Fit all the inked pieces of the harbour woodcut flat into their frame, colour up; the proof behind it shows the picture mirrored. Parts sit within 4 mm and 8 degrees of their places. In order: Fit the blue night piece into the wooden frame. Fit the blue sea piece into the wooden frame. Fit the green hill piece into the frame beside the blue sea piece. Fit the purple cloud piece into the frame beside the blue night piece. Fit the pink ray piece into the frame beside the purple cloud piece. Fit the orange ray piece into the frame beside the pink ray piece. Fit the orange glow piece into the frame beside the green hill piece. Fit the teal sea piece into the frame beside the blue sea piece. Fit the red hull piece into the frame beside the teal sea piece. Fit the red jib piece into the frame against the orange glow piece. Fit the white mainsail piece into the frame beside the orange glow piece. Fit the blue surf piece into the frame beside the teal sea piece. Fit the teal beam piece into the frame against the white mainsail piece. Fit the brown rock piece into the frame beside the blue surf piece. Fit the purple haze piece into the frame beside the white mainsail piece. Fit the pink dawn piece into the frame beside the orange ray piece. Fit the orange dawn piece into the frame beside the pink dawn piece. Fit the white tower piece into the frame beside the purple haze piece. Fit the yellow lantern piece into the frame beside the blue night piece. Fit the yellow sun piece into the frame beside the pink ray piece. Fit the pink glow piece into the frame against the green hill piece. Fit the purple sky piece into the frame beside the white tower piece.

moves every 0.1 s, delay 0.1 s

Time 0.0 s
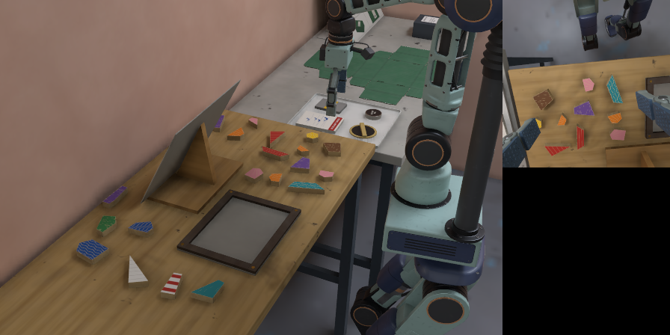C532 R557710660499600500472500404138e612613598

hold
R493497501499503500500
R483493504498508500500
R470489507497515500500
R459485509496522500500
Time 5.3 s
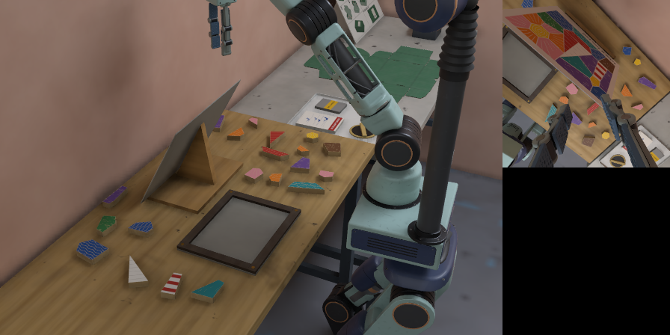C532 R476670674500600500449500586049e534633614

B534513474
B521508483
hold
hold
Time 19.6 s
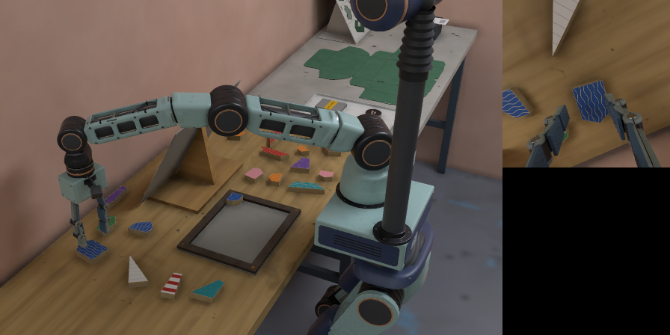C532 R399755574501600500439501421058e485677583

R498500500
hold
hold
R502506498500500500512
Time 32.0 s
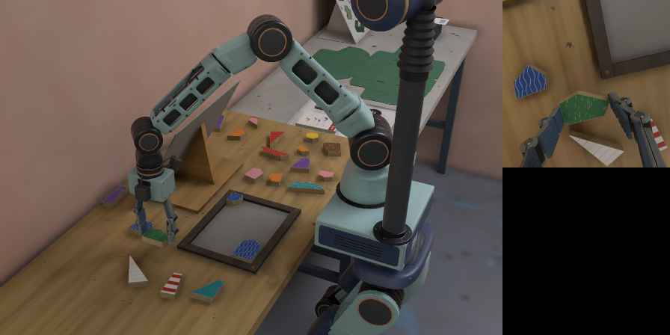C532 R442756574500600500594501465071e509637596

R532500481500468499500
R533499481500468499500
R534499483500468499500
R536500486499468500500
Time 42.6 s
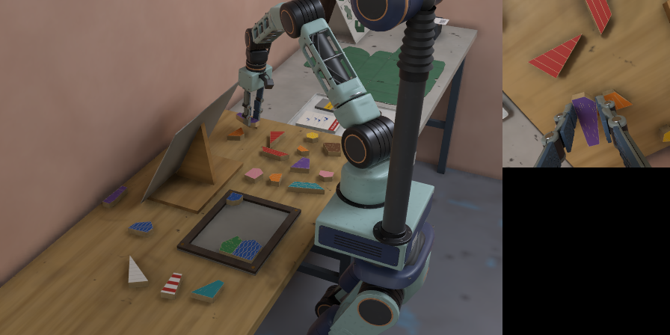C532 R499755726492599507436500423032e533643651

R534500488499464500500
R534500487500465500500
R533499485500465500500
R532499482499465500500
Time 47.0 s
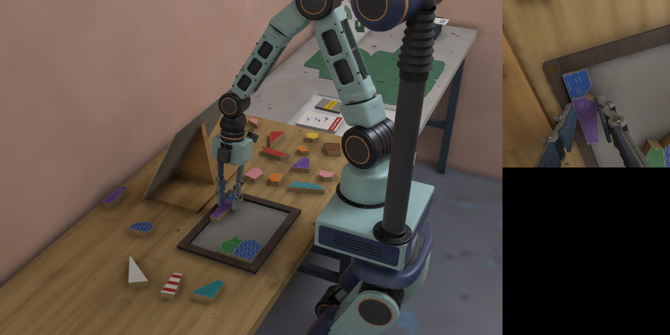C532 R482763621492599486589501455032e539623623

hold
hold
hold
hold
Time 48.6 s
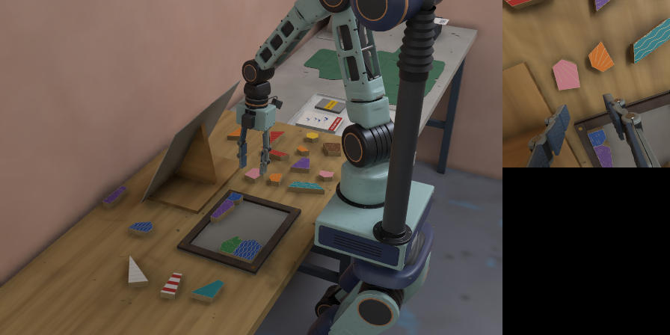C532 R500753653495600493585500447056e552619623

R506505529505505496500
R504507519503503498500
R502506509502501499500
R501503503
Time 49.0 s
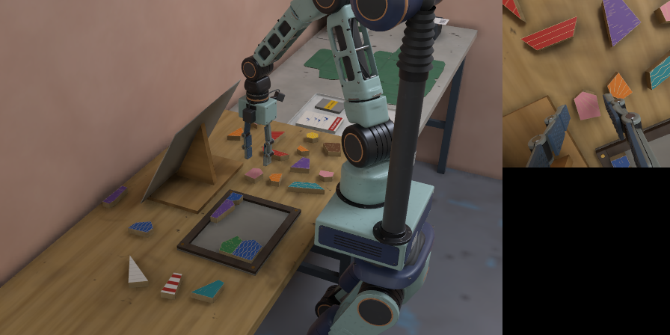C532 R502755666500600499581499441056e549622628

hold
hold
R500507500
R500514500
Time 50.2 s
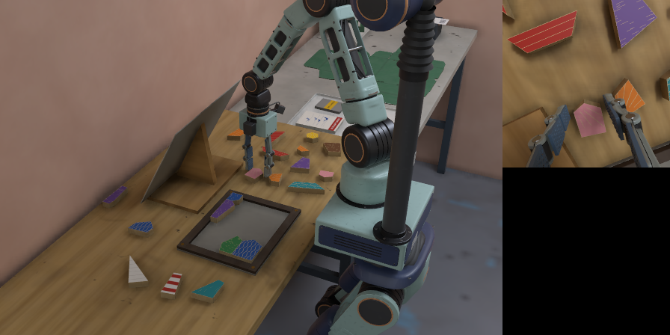C532 R503765666500600500581500441056e544626634

R500500500500499500479
hold
hold
hold
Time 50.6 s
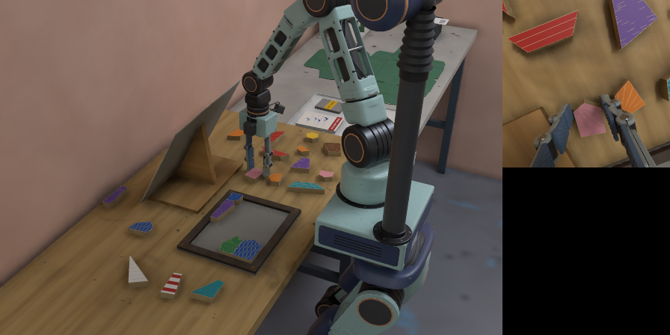C532 R503765667500600500581500442041e544626634

hold
hold
R500494499500502500494
R499483498500506500500
R497478489500513500500
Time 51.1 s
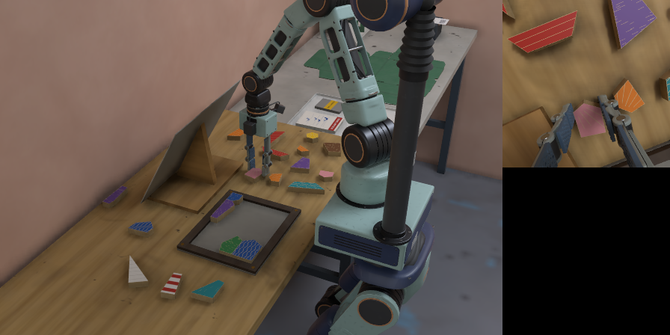C532 R503764666500600500580500441040e545625633

R494481476500524500500
R492487467500531500500
R491493465500533499500
R491497468500533499500
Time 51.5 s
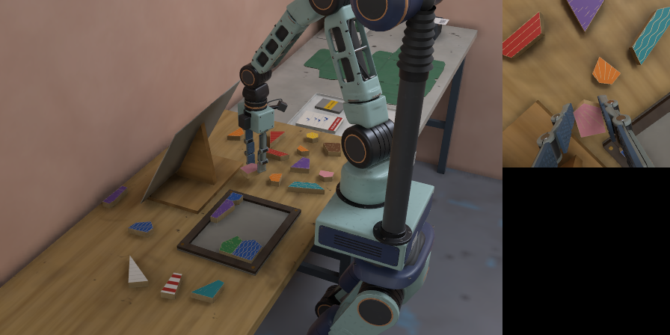C532 R501756657500600500557500418040e547620622

R491499469499534500500
R492500470499534500500
R492500471500533500500
R491500471500533500500
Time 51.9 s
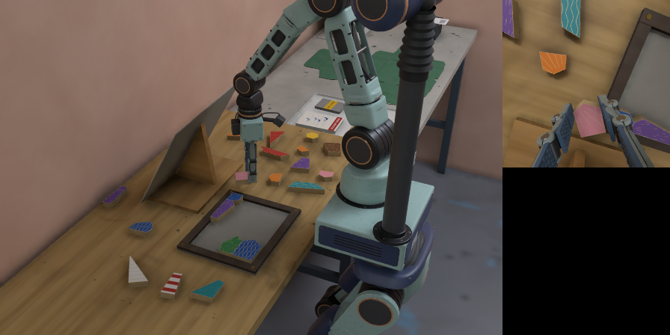C532 R497755643500600500509500400040e545618614

R490500472499534500500
R489500473499534500500
R489500474500533500500
R488500474500533500500
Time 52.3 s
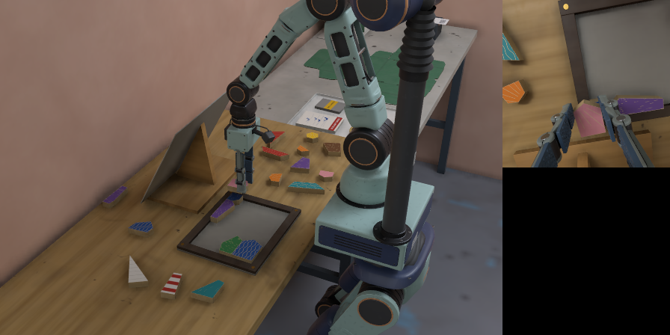C532 R493755631500600500459500409040e544618608

R487500474499533501500
R486500474499534501500
R485500475500534500500
R484500474500533500500
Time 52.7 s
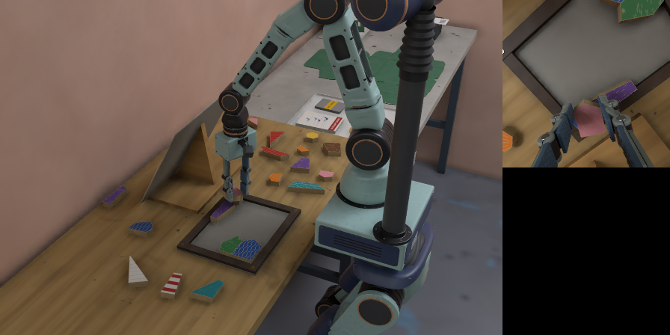C532 R488755619499600499420499441040e541618603

R483500474500533500500
R482500473500534501500
R480500473500533501500
R480500473500532501500
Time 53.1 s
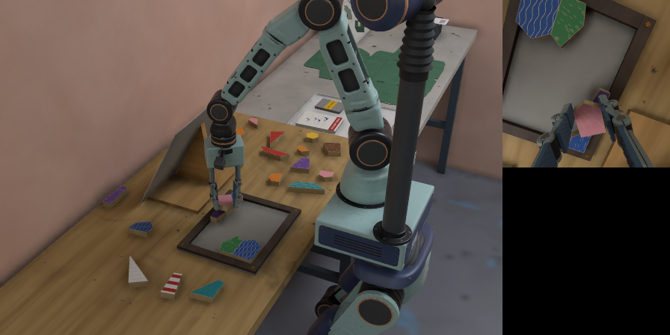C532 R480755607499600500401499488040e537619598

R481501473500530500500
R484502476500525500500
R487503482500518501500
R492502489500510501500
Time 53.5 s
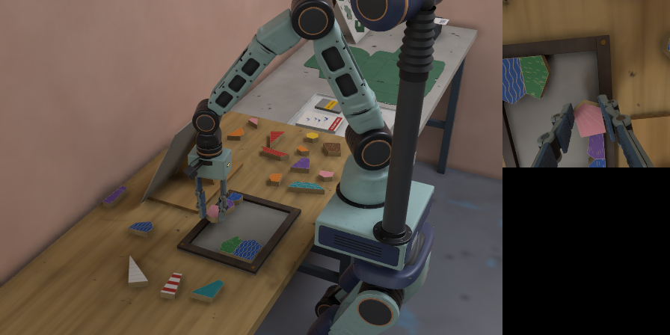C532 R472756595499600500405499532040e532622591

hold
R499500500499501500500
hold
R500500500500500500500
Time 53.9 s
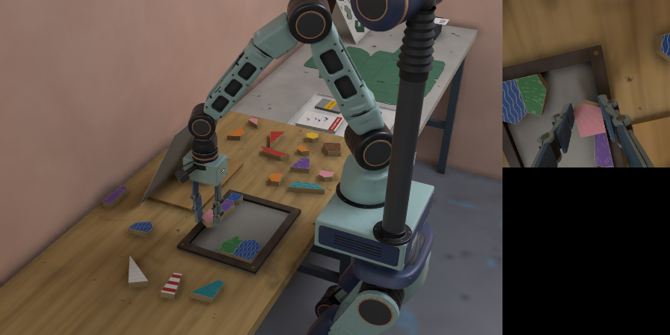C532 R470756593499600500409499541040e530622589

hold
hold
hold
R501502501
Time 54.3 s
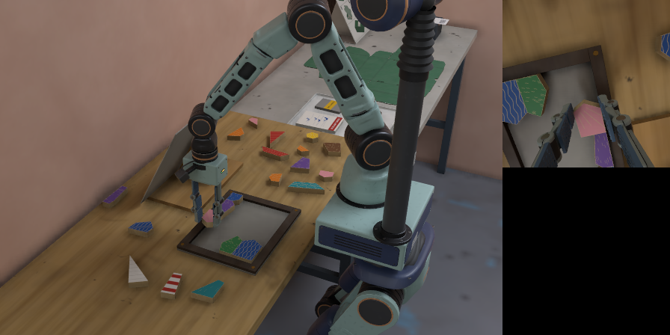C532 R470756593499600500409499540040e530622589

R501505502
R501508502
R501509500
R501509499
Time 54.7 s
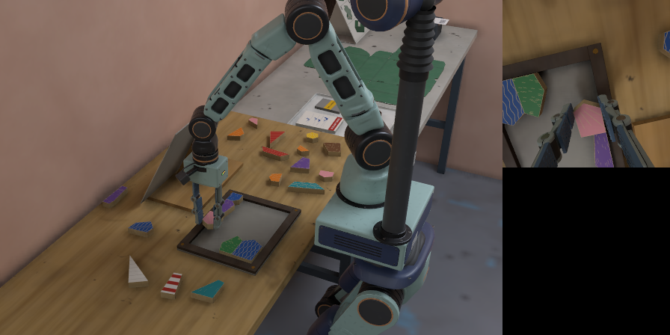C532 R471759593499600500409499541040e529623589

R500508500
R499508501
R498507501
R498504501
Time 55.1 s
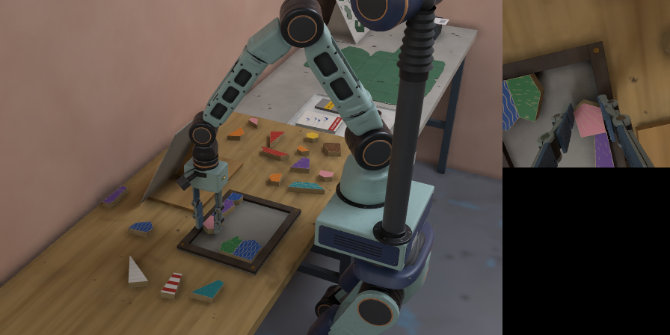C532 R471763593499600500409499540040e526625589

hold
hold
R500500500500500500510
R500500500500500500506
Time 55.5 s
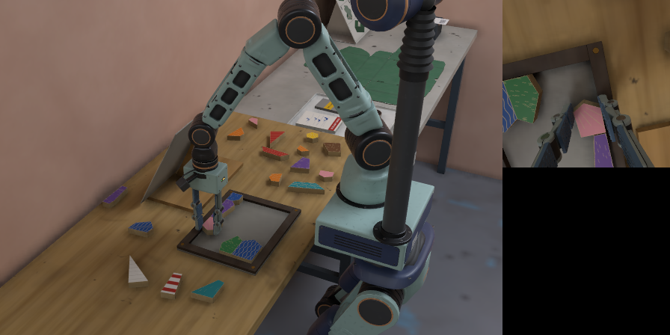C532 R470763593499600500409499540040e525625589

hold
R500500500
R500498501
R502488503500499500500
R505478507500497500500
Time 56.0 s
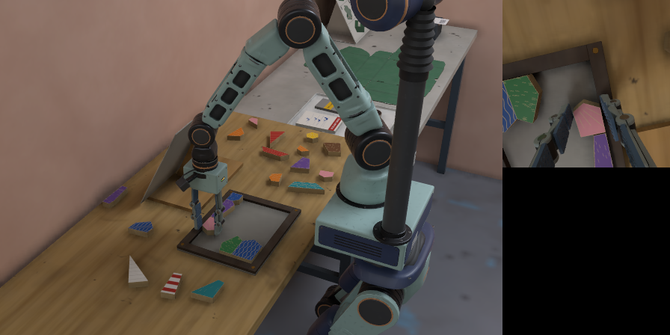C532 R470763594499600500409499540046e525625589

R514477521500494500500
R523483536500491500500
R529490544500489499500
R531495546500488499500
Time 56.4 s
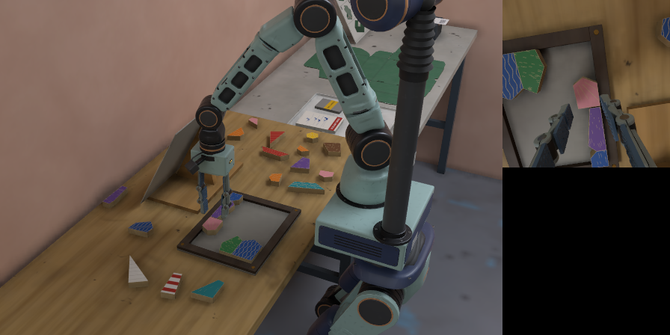C532 R478754605498600500405498530046e538619596

R530498546500487499500
R530499546500486499500
R530500546500486499500
R531501546501486500500
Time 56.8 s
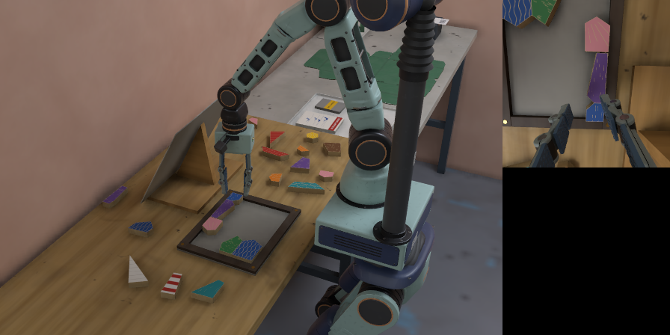C532 R489753624499600499401499513046e543617601

R531500546501485500500
R530500546501484499500
R530500547501484499500
R530500547501485499500
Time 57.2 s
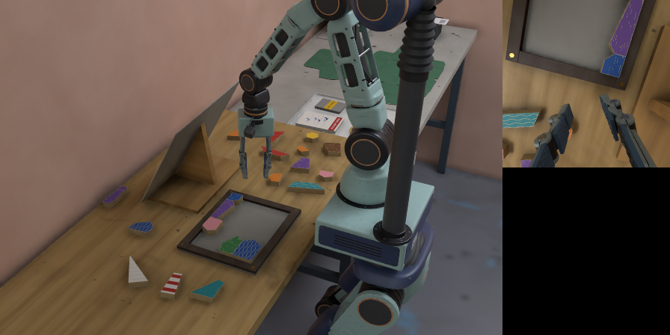C532 R502753644499600499401499490046e547617608

R531500547501485499500
R531501546500485499500
R531500547500486499500
R530500547501487500500
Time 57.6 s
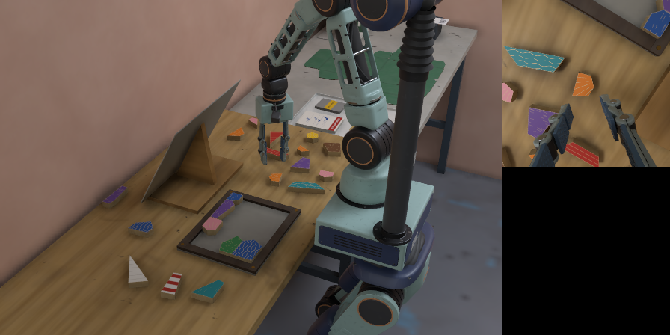C532 R516753665499600499405499467046e548618616

R530501547501487500500
R530502545501487499500
R527503541501489499500
R522504534501492500500
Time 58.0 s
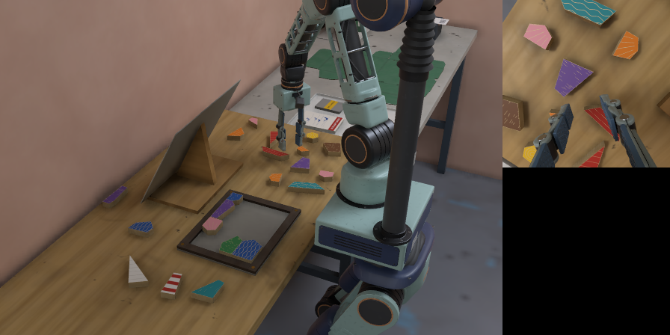C532 R529753686500600499414499449046e549622628

R516506524501495500500
R510507515501496500500
R504504507
R501501502
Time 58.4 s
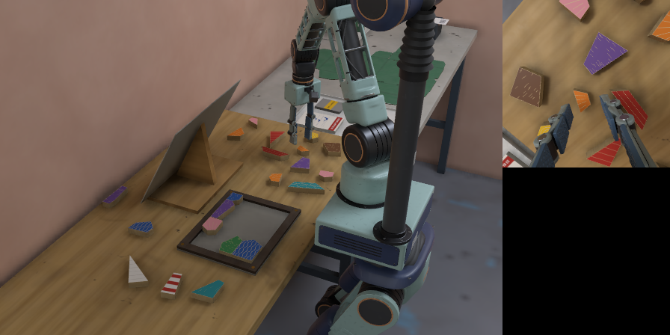C532 R536755697500600499419499441046e550625636

hold
hold
R500507501500500499491
R500513502
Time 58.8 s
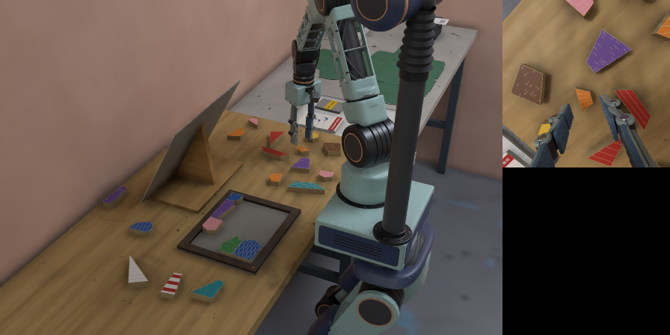C532 R536756698500600500419500441046e550625636

R499516502
R500515501
R500513500
R500510500
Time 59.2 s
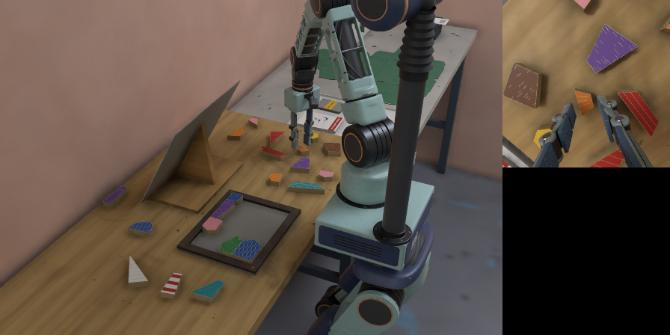C532 R536762698501600500419500441037e548628640

R500506500
hold
hold
hold
R500500500500500501479
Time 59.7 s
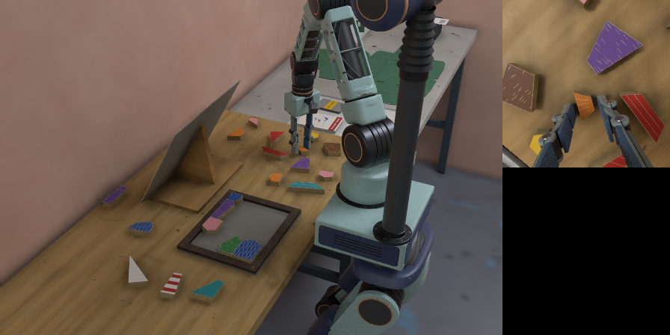C532 R536765698501600500419500441037e547630642

hold
hold
hold
hold
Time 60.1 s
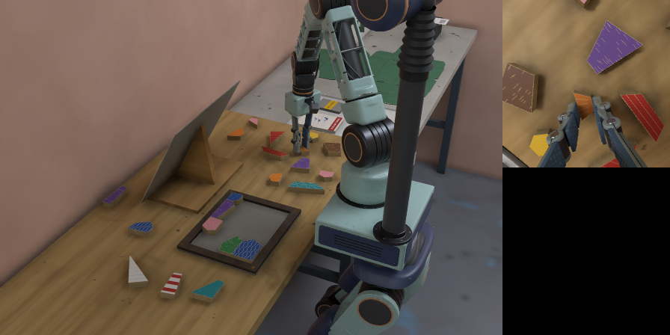C532 R536765698500600500419500441022e548630642

hold
R499494499500499500494
R498483497500498500500
R492478487500493499500
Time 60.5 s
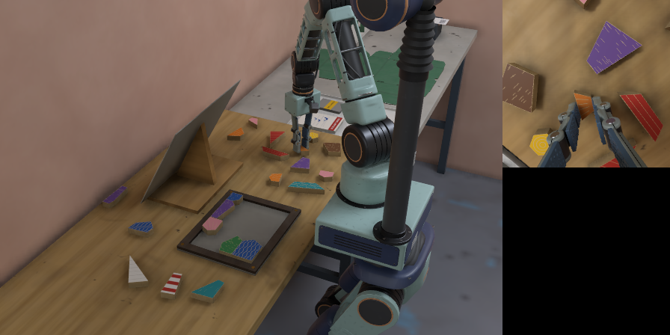C532 R536764698500600500420500440021e548629641

R481480470500486499500
R471487458500480500500
R467493451500476500500
R467498450499474500500
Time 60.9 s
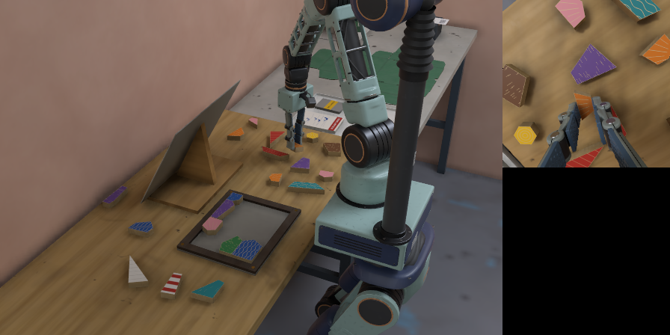C532 R528756687500600501433501426021e549623630

R467500450499473500500
R466500449499472500500
R466500448499471500500
R466500449499470500500
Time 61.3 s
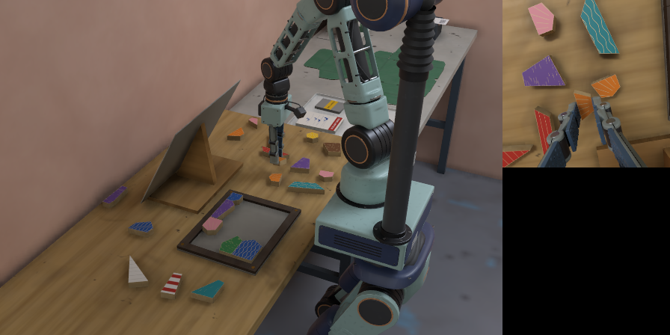C532 R514755664500600501468501405021e549619619

R466500450499470500500
R467500451499470500500
R467500450499470501500
R467500450499470501500
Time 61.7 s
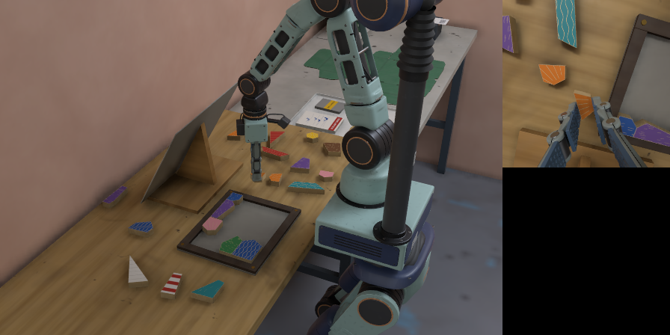C532 R500755642501600502514501401021e546618613

R467500450499470500500
R466500449499471500500
R466500450499472500500
R467501450499473501500
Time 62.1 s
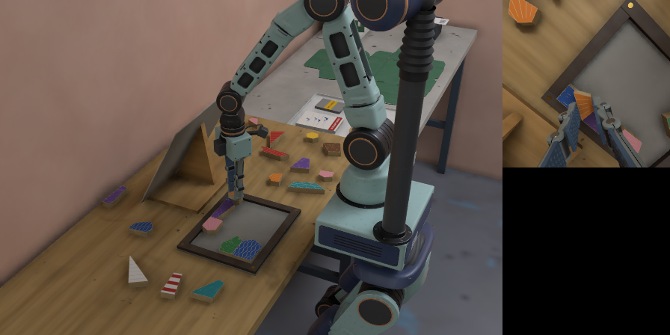C532 R485755619501600502556501417021e541619609

R468501452499476501500
R471501456499480501500
R476501464499484500500
R482502473499488500500
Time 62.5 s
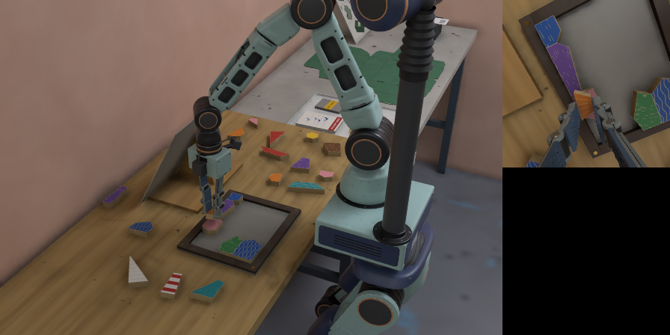C532 R472755598500600501583501444021e531622605

R487502481499492501500
R492502488500495501500
hold
hold
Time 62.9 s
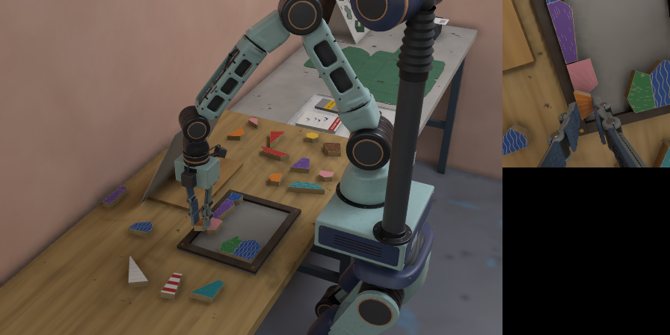C532 R466756589500600501590501456021e526625604

hold
hold
R499503499
R499505499
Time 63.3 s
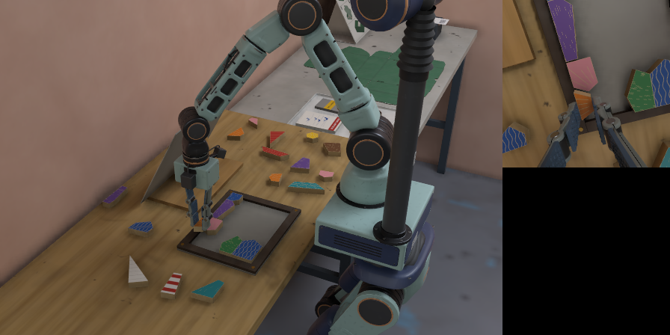C532 R466756588500600501590501456021e526625604

R499508499
R500510499
R500510500
R500508501
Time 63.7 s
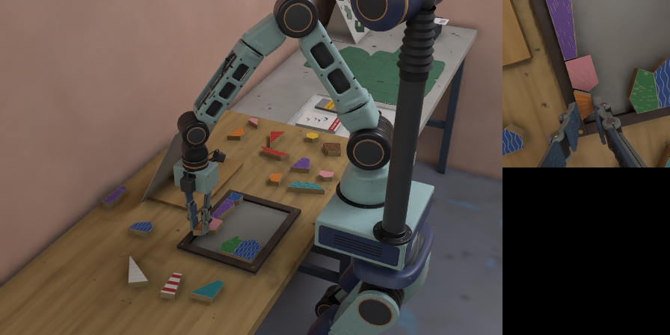C532 R465760588500600501590501456021e524626604

R500507502
R500507503
R499504503
hold
